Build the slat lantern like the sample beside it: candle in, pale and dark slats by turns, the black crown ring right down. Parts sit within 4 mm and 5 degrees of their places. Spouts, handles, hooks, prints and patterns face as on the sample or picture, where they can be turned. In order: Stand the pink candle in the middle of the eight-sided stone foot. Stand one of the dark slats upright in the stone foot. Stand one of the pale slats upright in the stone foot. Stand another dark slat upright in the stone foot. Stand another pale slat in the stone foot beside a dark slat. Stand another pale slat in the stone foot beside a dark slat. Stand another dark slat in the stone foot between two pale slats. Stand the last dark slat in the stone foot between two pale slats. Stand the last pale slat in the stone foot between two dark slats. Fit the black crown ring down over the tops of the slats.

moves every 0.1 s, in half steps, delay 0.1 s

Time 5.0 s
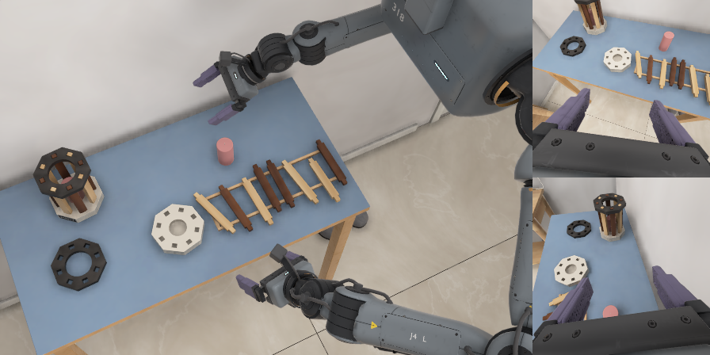C564 R468808454424562480464485592094e596752483 L501807353449570550580517558094e592716289

hold
R506498499
R513492495
R528484493e524484512
R545474486e534472528
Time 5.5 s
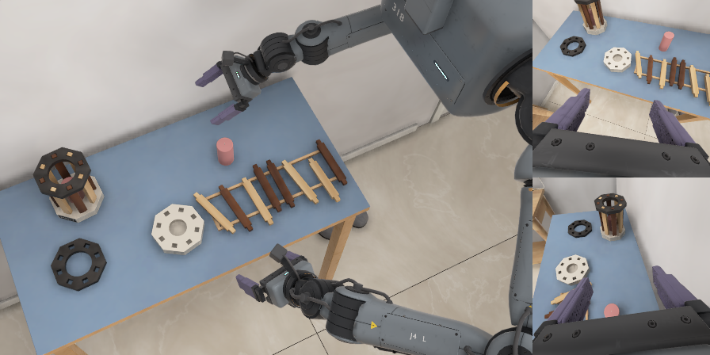C564 R470807454424562480464485592094e597751483 L501807353449570550580517558094e592716289

R556468487e542464530
R557466484e547462517
R546472485e538468508
R531482491e523478511
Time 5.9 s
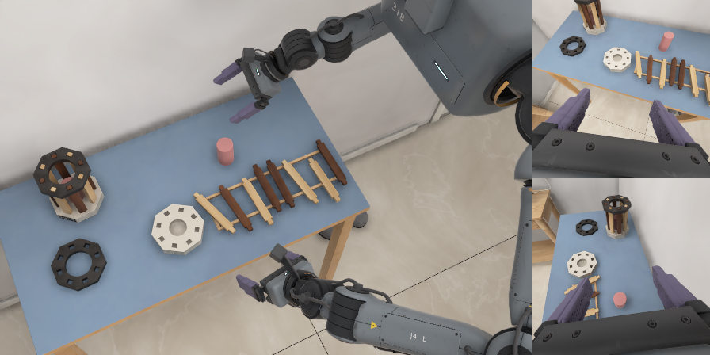C564 R482800451425563480464485592094e606744488 L501807353449570550580516558094e592716289

R515490495e510488511
hold
R500500500
hold
hold
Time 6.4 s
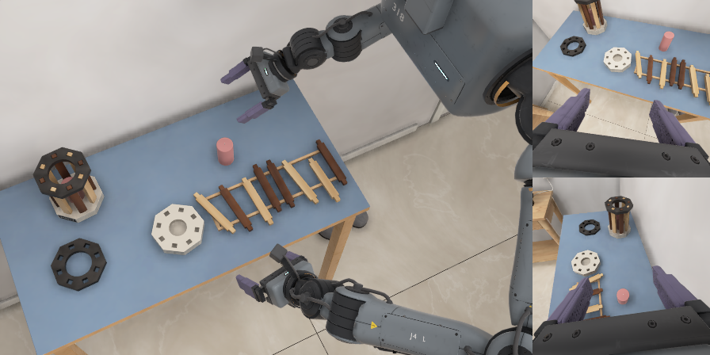C564 R485798450424562480464485592094e609741490 L501807353449570550580517558094e592716289

B500500498
B499502492
B497504484
B496506475
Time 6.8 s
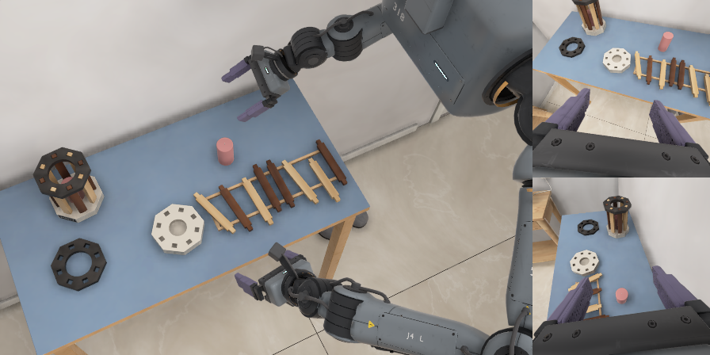C564 R486798451424562482465485593094e610741489 L500807354450570551581517557094e591716288

B495507467
B494509460
B493511453
B492512447
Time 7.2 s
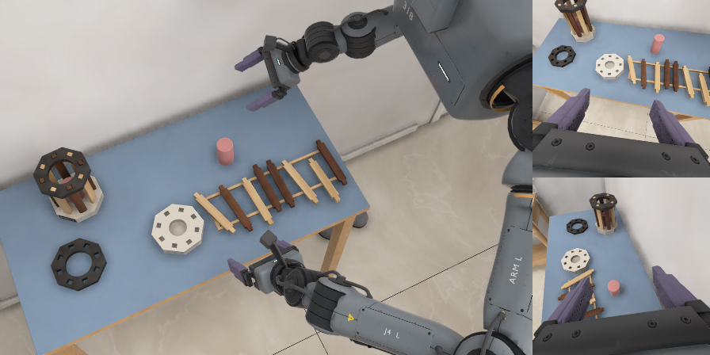C564 R493798460423562490475485596094e619741485 L496807361456570556586516547094e581716287

B491513441
B491515435
B490516430
B489517427
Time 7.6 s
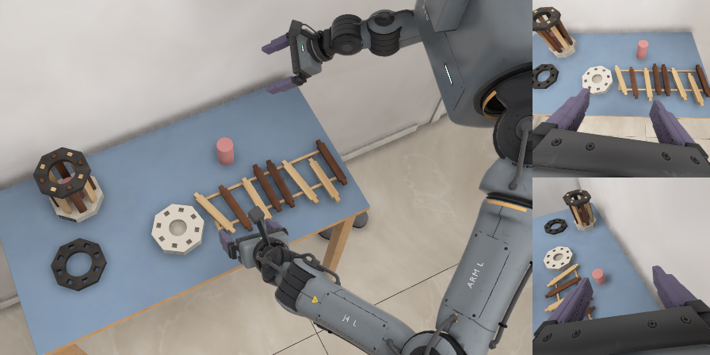C564 R507798473422563504494485599094e635741474 L492807376467570563594516530094e562716286

B489518424
B489518421
B489518419
B489519419
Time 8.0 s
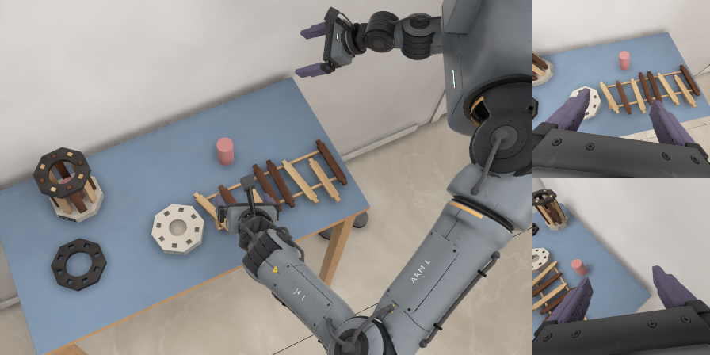C564 R529798485425562523517485597094e653741456 L491807394483570569598517507094e538716291

B488519419
B488518420
B489518422
B490518424
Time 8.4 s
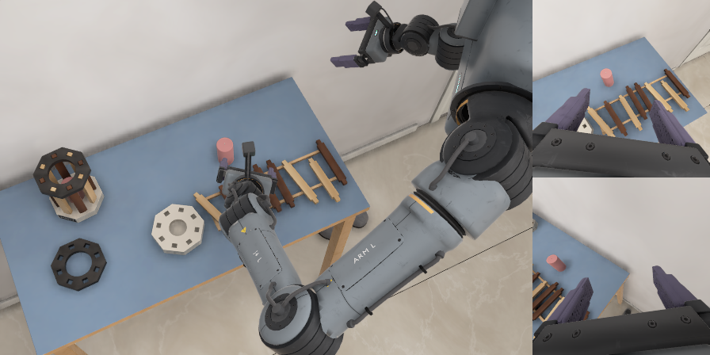C564 R553798492433563541541485590094e667741433 L494807413501570571597516483094e514716301

B490517428
B490515432
B491514437
B492513442
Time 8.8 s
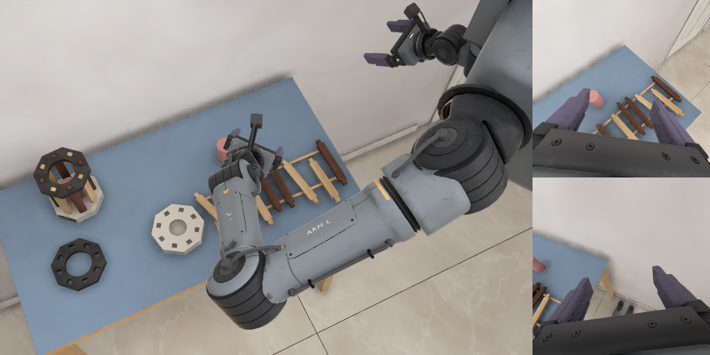C564 R576798492444562554560485579094e674741410 L501807429516570569591516462094e495716316

B492512448
B493510455
B494508462
B495507470
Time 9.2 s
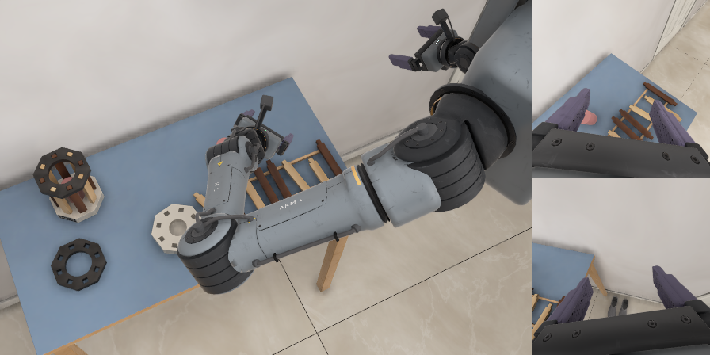C564 R591798490453562562571485569094e676741393 L507807438527571566584516448094e484716329

B497505477
B498503485
hold
hold
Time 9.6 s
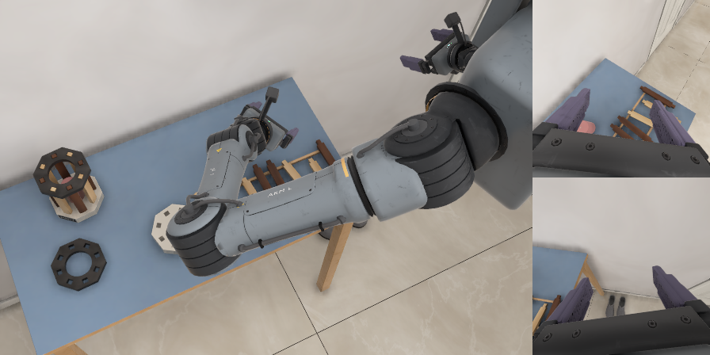C564 R597798489457562565575485564094e675741385 L510807443531570564581517443094e480716335

hold
hold
hold
L500490500500498500500
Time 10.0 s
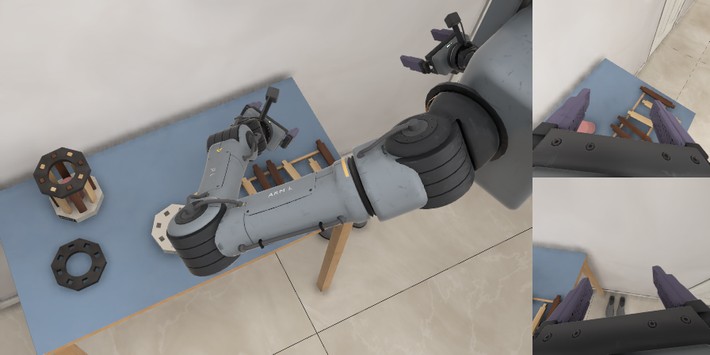C564 R597798489457562565575485564094e675741385 L510807442531570564581517443094e480716335

L496484500500494500500
L487498500501482497500
L476520501504466494500
L469538500504450491500
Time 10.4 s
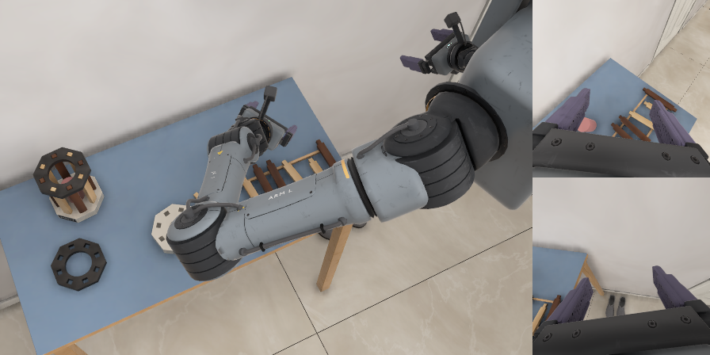C564 R597798489457562565575485564094e675741385 L508806442525570567586515452094e480716333

L462546499506440490500
L457552499509436491500
L456556498509436491500
L455562496509434491500
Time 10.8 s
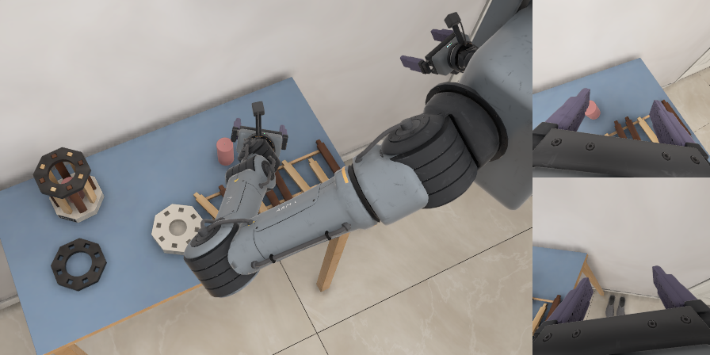C564 R597798489457562565575485564094e675741384 L500816442497565576599510495094e486725330

L453566497510434493500
L456570493511434495500
L457570495512438496500
L462568501508452498500
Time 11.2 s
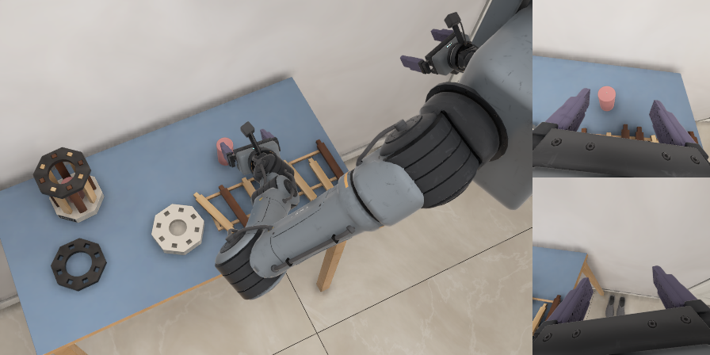C564 R597798489457562565575485564094e675741384 L490831441464561571590502543094e497739333

L468560512504468500500
L475542517503484501500
L487524513
L492510506
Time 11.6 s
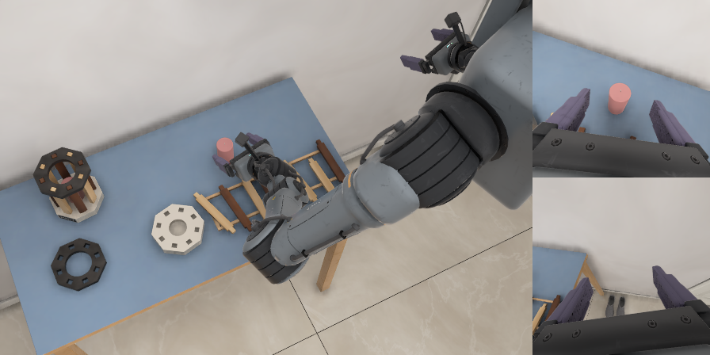C564 R597798489457562565575485564094e675741384 L483842443451559565580500560094e507750342

hold
hold
hold
L498506505
L494514510
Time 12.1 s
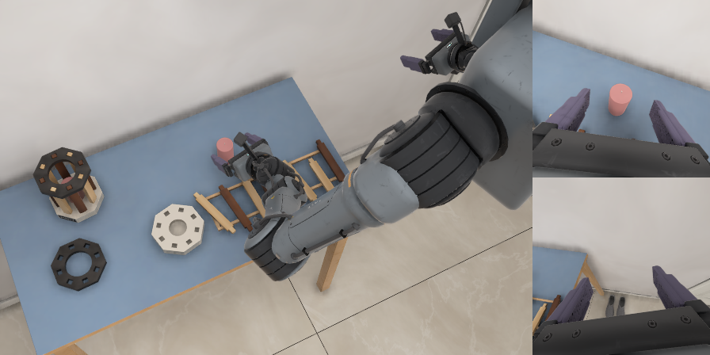C564 R597798489457562565575485564094e675741384 L483843444451559565580500560094e508750344

L488526520
L481534525
L482536527
L481538525
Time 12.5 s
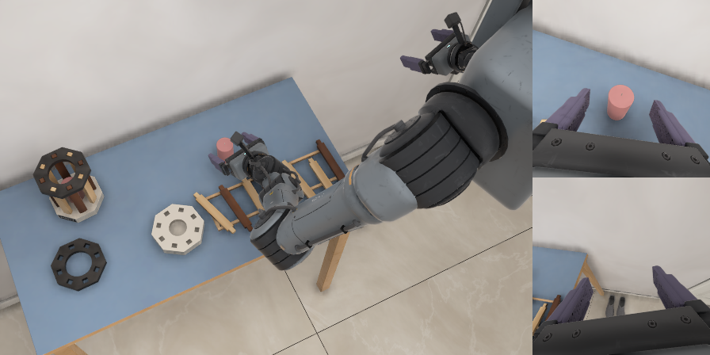C564 R597798489457562565575485564094e675741384 L480849448451558565580500560094e511752351

L482538522
L484532522
L488524517
L492516511
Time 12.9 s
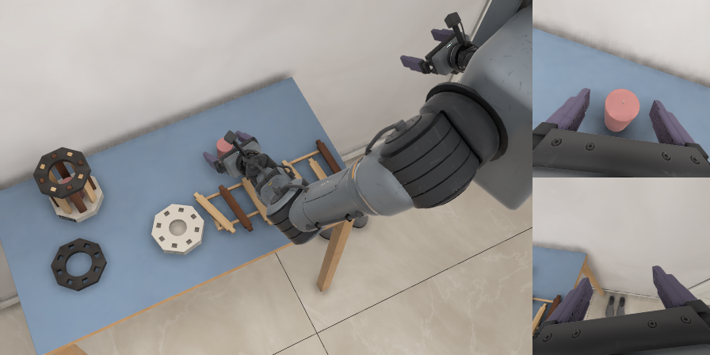C564 R597798489457562565575485564094e675741384 L476856453451558565580500560094e519755364

L496510504
hold
hold
hold
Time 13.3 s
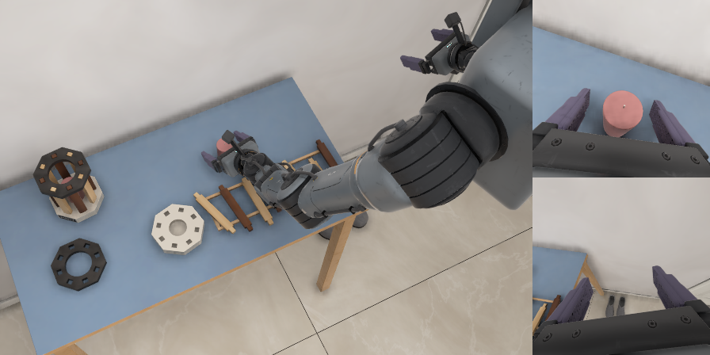C564 R597798489457562565575485564094e675741384 L475859454451559565580500560094e523755370

L500500500500500500460
L500500500500500500460
L500500500500500500460
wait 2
L500498500500500500460
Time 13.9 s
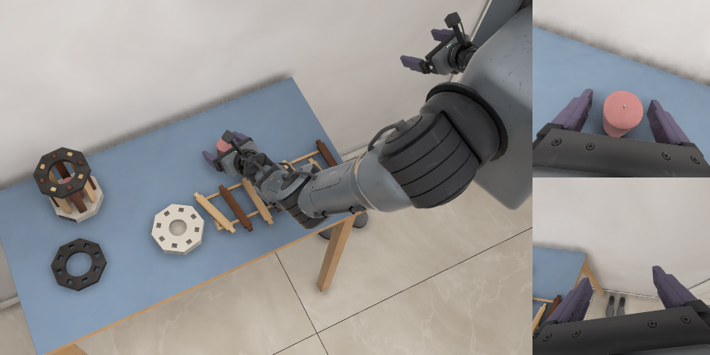C564 R597798489457562565575485564094e675741384 L475859454451559565580500560079e523755370

L500498500500500500460
L500500500500500500460
L500502500500500500460
L500500500500500500460
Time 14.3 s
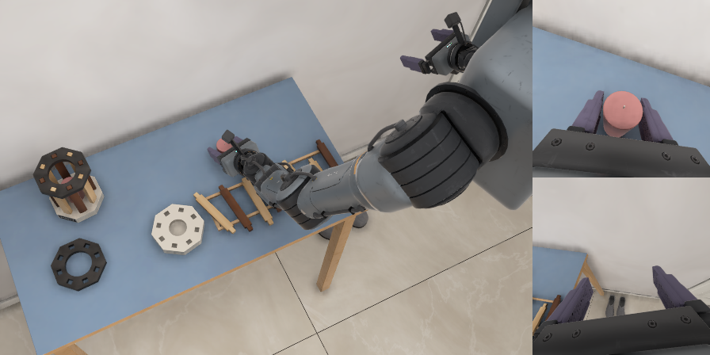C564 R597798489457562565575485564094e675741384 L475859454451559565580500560054e523755369

L500500500500500500460
hold
hold
L500500500500500500490
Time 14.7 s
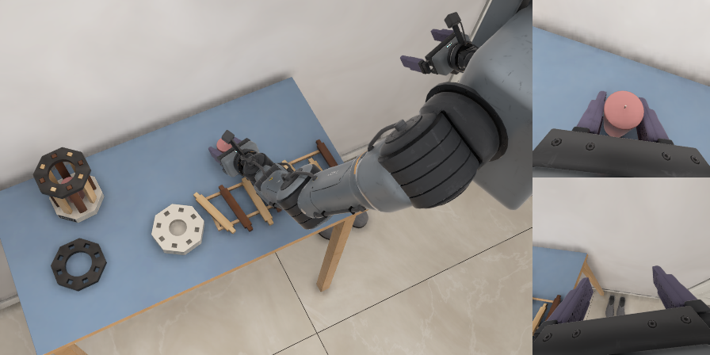C564 R597798489457562565575485564094e675741384 L475859454451559565580500560047e523755370

L500494500500500500490
L500484500500500500490
L495466494500498500500
L491446482500496500500
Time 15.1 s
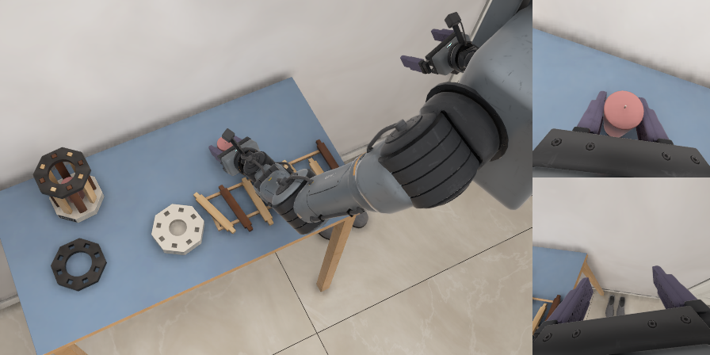C564 R597798489457562565575485564094e675741384 L475856454451559564580500560046e520755367

L479442455500492500500
L466454421500488500500
L457466398502484499500
L453474389502482499500
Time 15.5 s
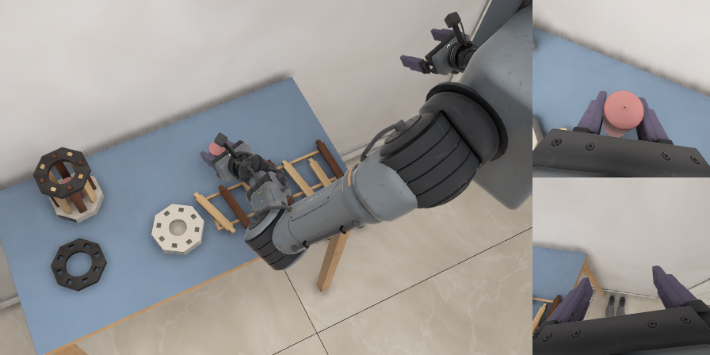C564 R597798489457562565575485564094e675741385 L470845441446559560575500566046e508750349

L452480388501482502500
L452484388501480502500
L452488388500480500500e483470439
L452492388500480500500
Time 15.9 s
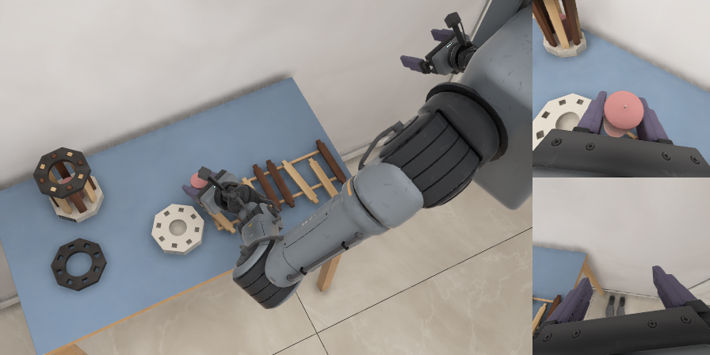C564 R597798489457563565575485564094e675741385 L459841416438559552564500577046e503745331

L457504403500484500500
L472524431500488500500
L483534462
L494532488
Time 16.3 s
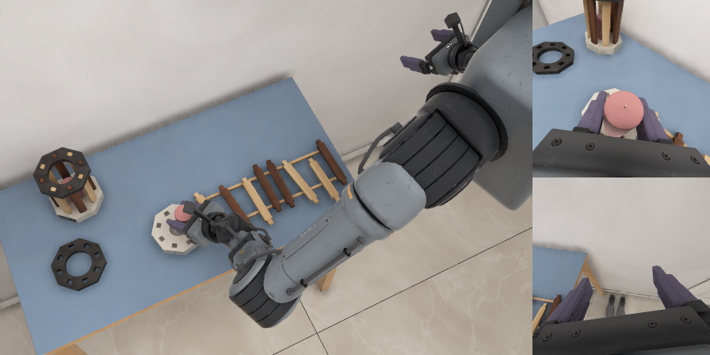C564 R597798489457563565575485564094e675741385 L451844397433559545556500583046e502741322

L498520496
L503508501
hold
hold
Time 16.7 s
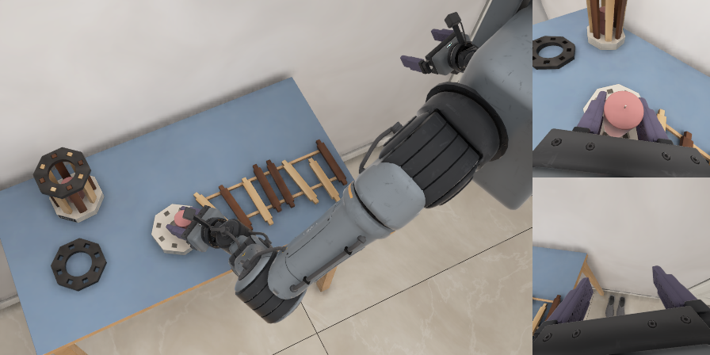C564 R597798489457562565575485564094e675741384 L451848397433559545555500583046e505743324

L493504504
L487508509500498500500
L479512515
L473518518
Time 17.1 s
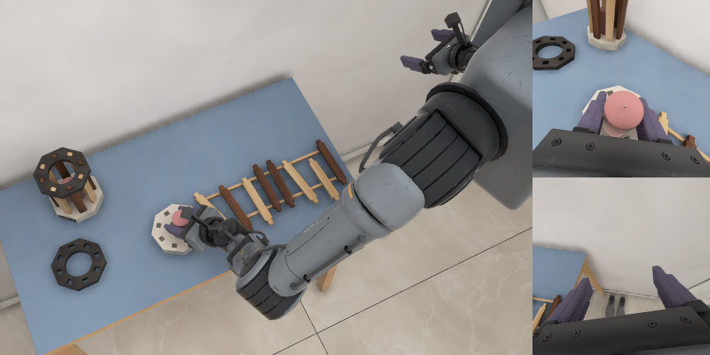C564 R597798489457562565575485564094e675741384 L449849398432559544555500584046e505744326

L478520514
L488520508
L497518504
L498516501
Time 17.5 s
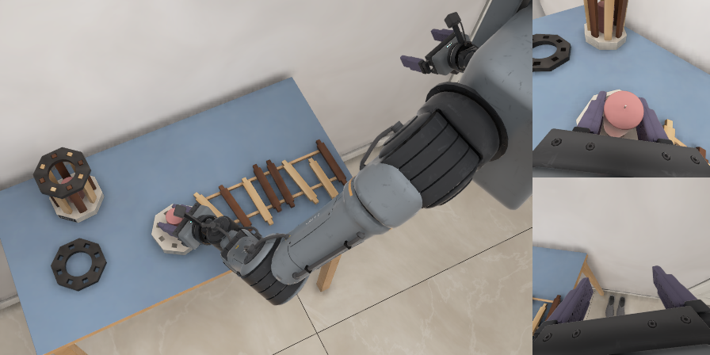C564 R597798489457562565575485564094e675741384 L445854401432559544555500584046e507748333

L497516499
L500512500
L500506500
L502504499
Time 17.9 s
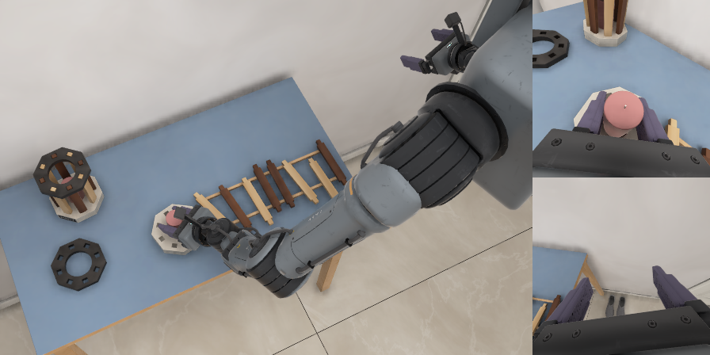C564 R597798489457562565575485564094e675741384 L445856401432559544555500584046e509750336

hold
hold
L502504499498500501511
hold
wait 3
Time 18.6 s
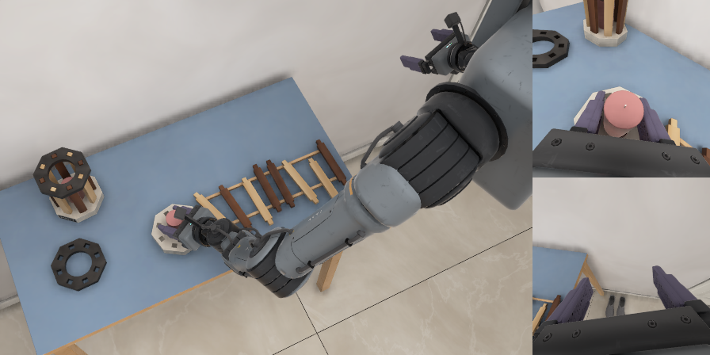C564 R597798489457562565575485564094e675741385 L445857400432558544555500584057e509750337

hold
L501496497
L508488494
L521474485
